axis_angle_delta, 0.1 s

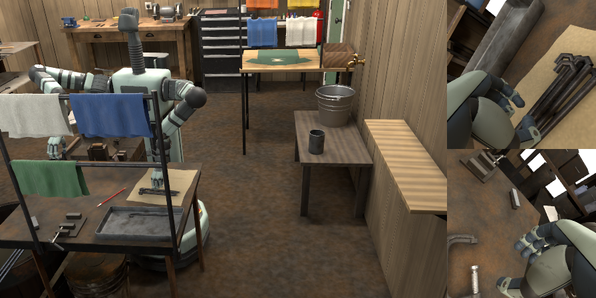R 426 -263 885, -1 0 -100, 100 -1 -1, 39, tips 12 13 104, 18 65 105, 3 65 105, -11 65 102. L 415 199 750, 0 1 -100, -100 -1 0, 6, tips 14 -26 90, 15 -52 91, 6 -37 62, -8 -34 55. Base. Camera 1741 892 1724, -85 -24 -47, -25 97 -4

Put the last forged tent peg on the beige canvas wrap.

right position: 0.0 0.0 0.0; gripper: 4.0; thumb: 0.0 0.0 0.0; index: 0.0 -0.1 0.0; middle: 0.0 0.0 -0.1; ring: 0.0 0.0 0.0
left position: 0.0 -0.1 1.9; gripper: 0.6; thumb: 0.0 0.1 0.0; index: 0.0 0.0 0.0; middle: 0.0 0.0 0.0; ring: 0.0 0.0 0.0
base: 0.0 0.0 0.0
